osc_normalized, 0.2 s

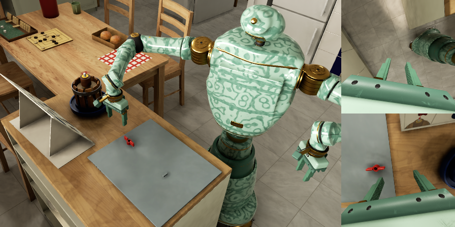R 401 -495 102, -1 0 -100, -20 -98 0, 80. L 382 300 149, 1 -1 -100, -81 -59 0, 40. Base. Camera 1224 116 1033, -69 -29 -66, -42 91 4

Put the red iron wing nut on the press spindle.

[0.102, 0.214, -0.135, 0.010, 0.011, -0.108, -0.51, 0.000, 0.000, 0.000, 0.000, 0.000, 0.000, 0.28, 0.000, 0.000, 0.000]
